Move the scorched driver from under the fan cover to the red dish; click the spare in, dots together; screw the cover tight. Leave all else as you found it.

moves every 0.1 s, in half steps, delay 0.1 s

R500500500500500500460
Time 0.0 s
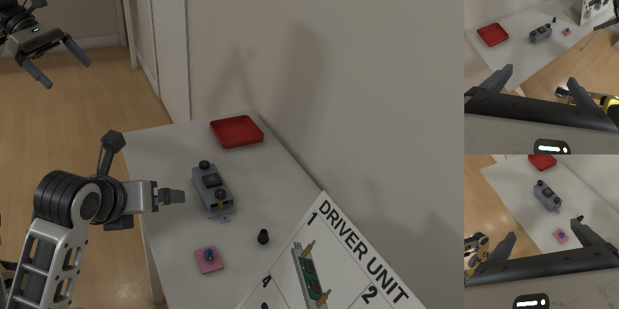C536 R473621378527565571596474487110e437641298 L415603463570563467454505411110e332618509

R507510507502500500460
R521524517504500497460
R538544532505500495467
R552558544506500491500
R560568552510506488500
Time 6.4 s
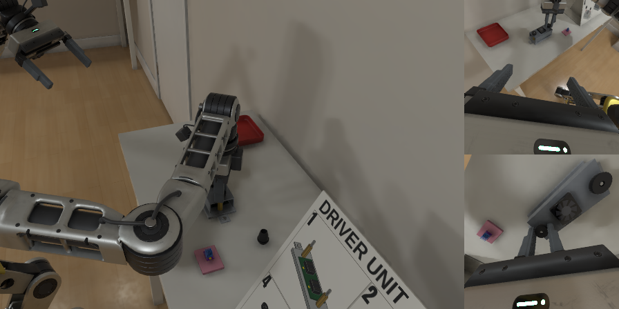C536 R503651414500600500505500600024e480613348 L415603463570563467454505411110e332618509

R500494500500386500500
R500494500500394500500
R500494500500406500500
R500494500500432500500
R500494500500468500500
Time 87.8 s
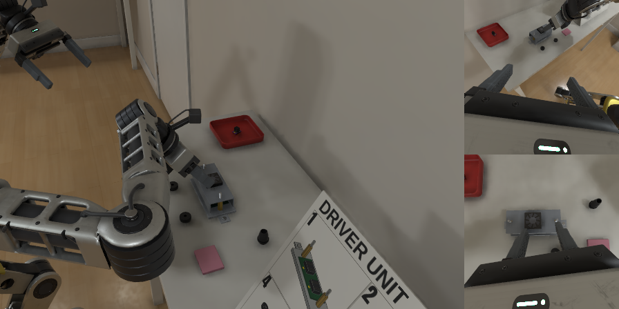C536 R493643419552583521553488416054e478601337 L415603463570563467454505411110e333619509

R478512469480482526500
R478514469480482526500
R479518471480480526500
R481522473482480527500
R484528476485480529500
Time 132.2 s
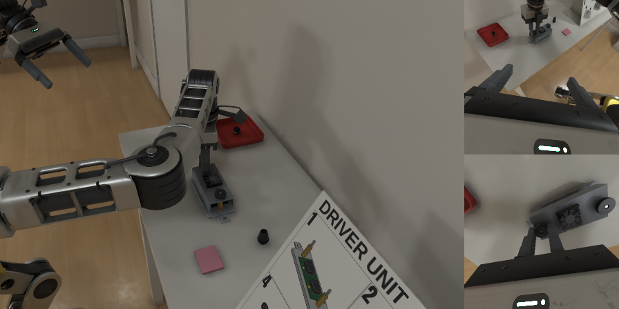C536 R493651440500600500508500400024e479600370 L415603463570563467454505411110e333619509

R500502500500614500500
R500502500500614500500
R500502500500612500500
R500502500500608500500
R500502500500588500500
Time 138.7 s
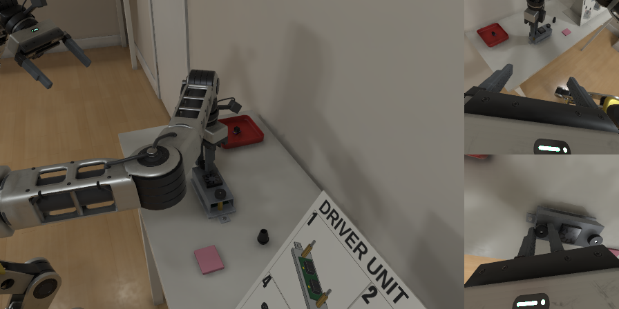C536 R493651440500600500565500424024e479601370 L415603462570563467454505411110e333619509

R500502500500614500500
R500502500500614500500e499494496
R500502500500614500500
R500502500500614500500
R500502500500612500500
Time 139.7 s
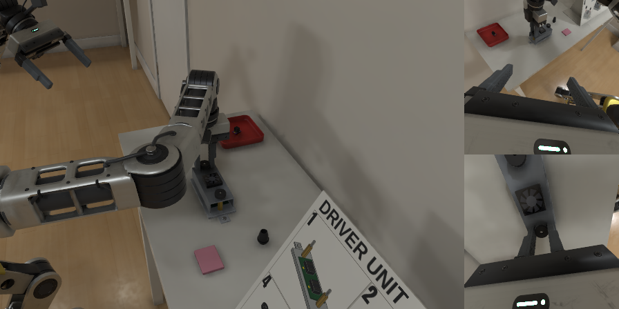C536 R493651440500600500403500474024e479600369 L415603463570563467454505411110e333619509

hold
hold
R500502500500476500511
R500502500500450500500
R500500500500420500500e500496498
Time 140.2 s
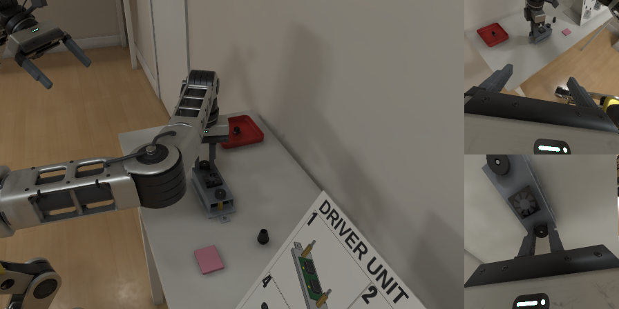C536 R493651440500600500401500484033e479600369 L415603463570563467454505411110e333619509

R500498500500400500500
R500498500500390500500
R500500500500386500500
R500500500500386500500
R500500500500386500500
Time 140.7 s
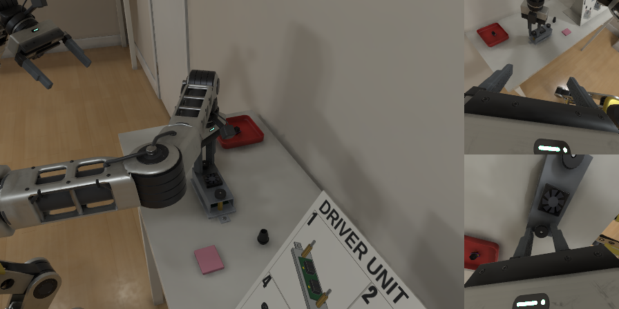C536 R493651440500600500451500413035e479600370 L415603463570563467454505411110e333619509

R500500502500388500500
R500500500500388500500
R500500500502386500500
R500500500502386500500
R500500500500388500500
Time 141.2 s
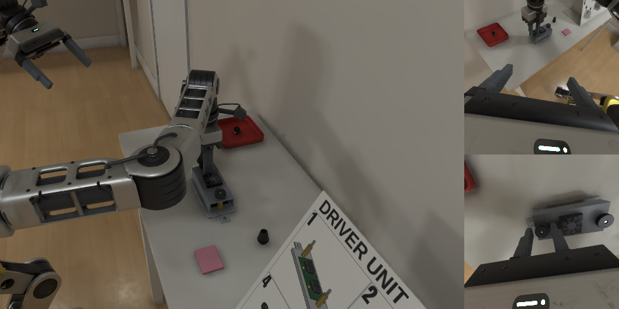C536 R493651440500600500550500414035e479601370 L415603463570563467454505411110e333619509

R500500500500388500500e500494498
R500500500500386500500
R500498500500386500500
R500500500500386500500
R500500500500388500500
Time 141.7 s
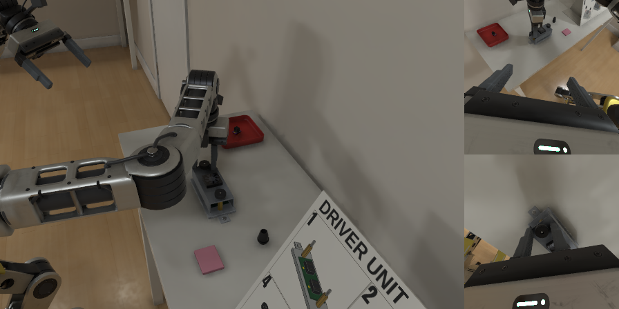C536 R493651440500600500600500500035e479601370 L415603463570563467454505411110e333619509

R500500500500388500500
R500500500500386500500
R500500500500386500500
R500500500500388500500
R500500500500388500500
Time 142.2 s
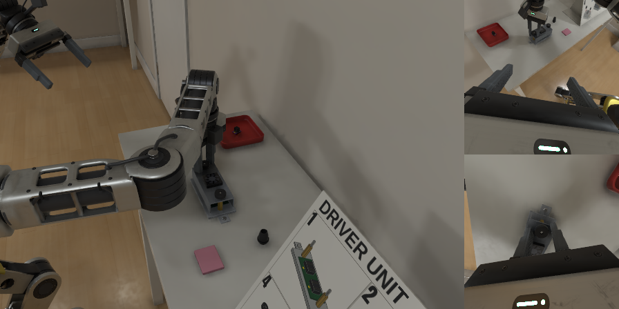C536 R493651440500600500550500586035e479602370 L415603463570563467454505411110e333619509

R500500500500386500500
R500500500500386500500
R500500500500388500500
R500500500500388500500
R500500500500390500500
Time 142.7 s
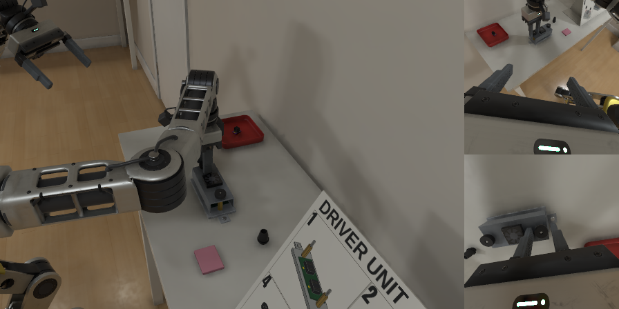C536 R493651440500600500451500587035e479602370 L415603463570563467454505411110e333619509

R502500500500410500500
R502500500500436500500
R500502500500466500500
R500502500498488500500
R500500500
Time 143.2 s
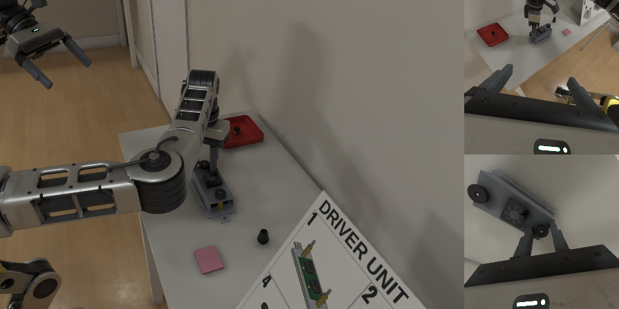C536 R493651440500600500406500535035e479603370 L415603463570563467454505411110e333619509

R500498500500500500500
R498500500500500500465
R500500500500498500500
R500502500500504500500
R500502500500544500500
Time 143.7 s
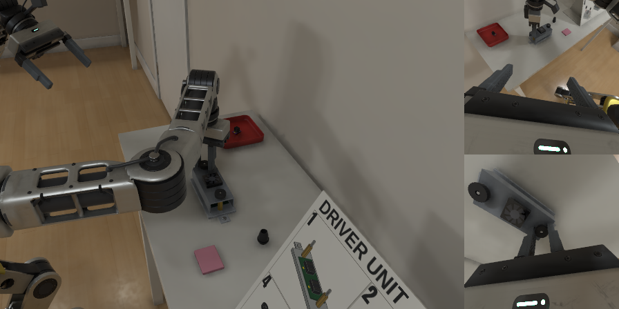C536 R493651440500600500406500533024e479603370 L415603463570563467454505411110e333619509

R500502500500588500500
R500502500500610500500
R500502500500612500500
R500504500500612500500
R500504500500614500500
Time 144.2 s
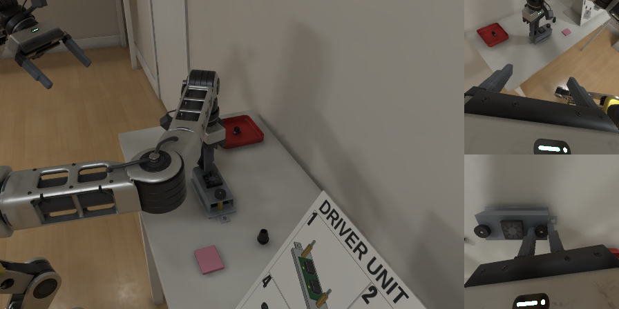C536 R493651440500600500452500588024e479603370 L415603463570563467454505411110e333619509

R500504500500614500500
R500504500500614500500
R498504500500614500500
R500504500500612500500
R500504500500612500500e500492502
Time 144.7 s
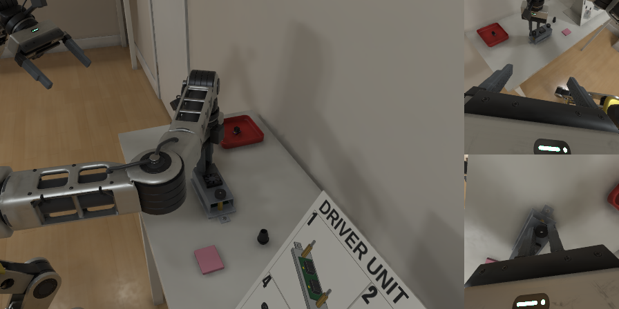C536 R493651440500600500552500585024e479604370 L415603463570563467454505411110e333619509

R500504500500614500500
R500504502500614500500
R500504502500612500500
R500504502500612500500
R500502502500614500500
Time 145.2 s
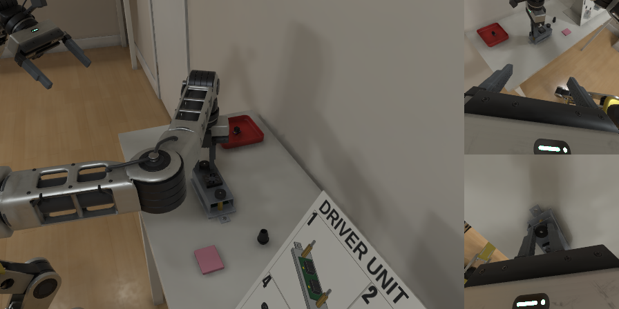C536 R493651440500600500600500498024e479603370 L415603462570563467454505411110e333619509

R500502502500614500500
R500502502500614500500
R500502502498614500500
R500502502498616500500
R500502500500618500500
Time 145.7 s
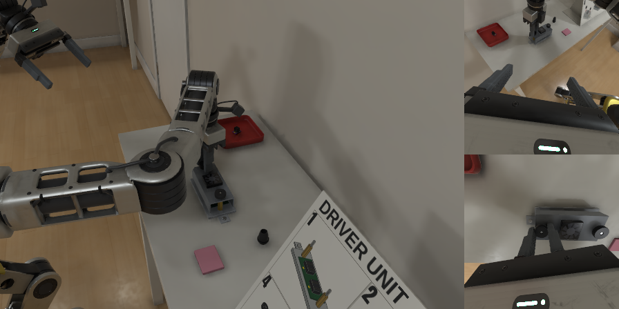C536 R493651440500600500550500414024e479603370 L415603463570563467454505411110e333619509

R500502500500614500500
R500502500500598500500
R500502502500584500500
R500502500500578500500
R500502500500574500500e500494500
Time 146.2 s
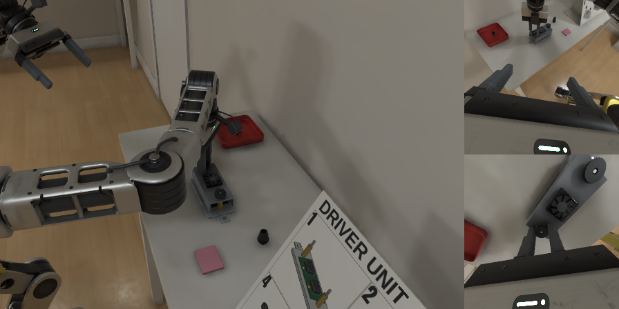C536 R493652440500600500462500408025e479603370 L415603463570563467454505411110e333619509

R500502500500574500500
R502502500500570500500
R502502500500546500500
hold
hold
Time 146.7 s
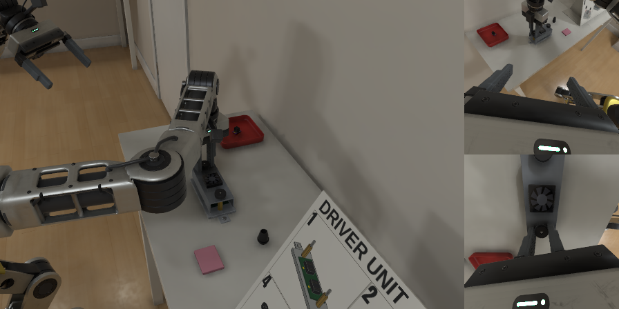C536 R493652440500600500418500443025e479603370 L415603463570563467454505411110e333619509

R500500500500502500500
hold
R500500500500502500523
hold
hold
hold
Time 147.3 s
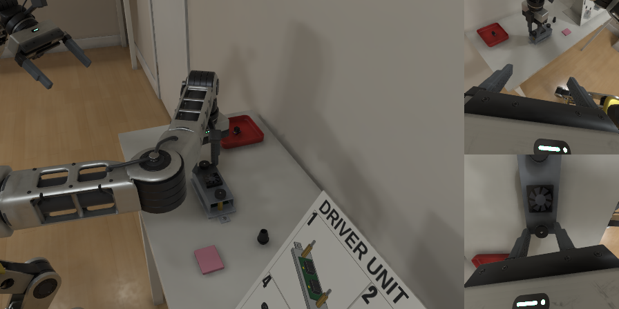C536 R493652440500600500416500445047e479603370 L415603463570563467454505411110e333619509

R500498500
R500480500
R498460500500498500500
R491440497501492494500
R485432495504484489500
R478438492505476485500
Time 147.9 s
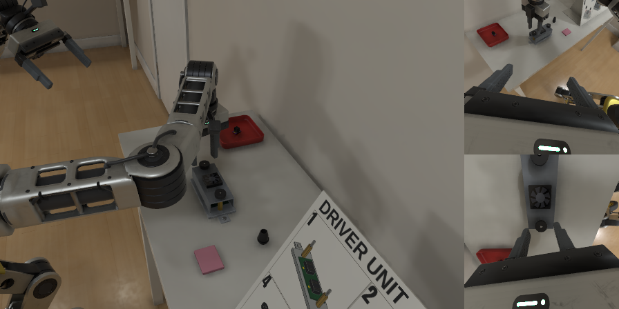C536 R492644440502600500418502443047e479599370 L415603463570563467454505411110e333618509

R476450488505472481500
R474462488504470479500
R472468489504470477500
R472472489502470477500
R472474489500470478500
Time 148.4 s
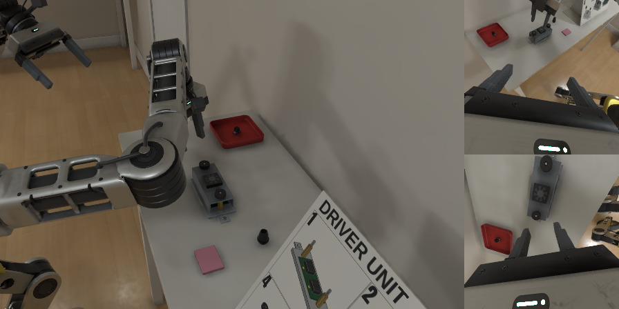C536 R485631437519598508436518425047e480594363 L415603463570563467454505411110e333619509

R472478489500470478500
R472480489498472478500
R476482490497476480500
R481486493497480482500
R487494496498488490500
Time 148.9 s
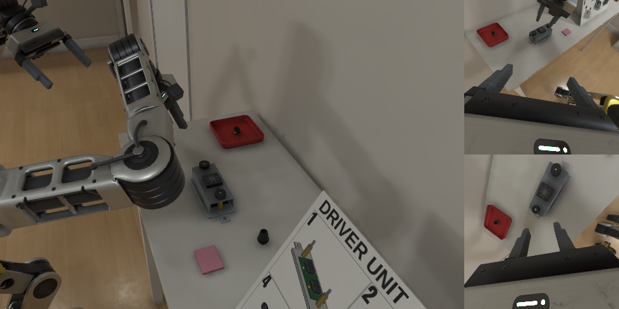C536 R478625435536592514463528412047e479590360 L415603463570563467454505411110e333619509

R496498499
hold
R500500500500500500500
hold
hold
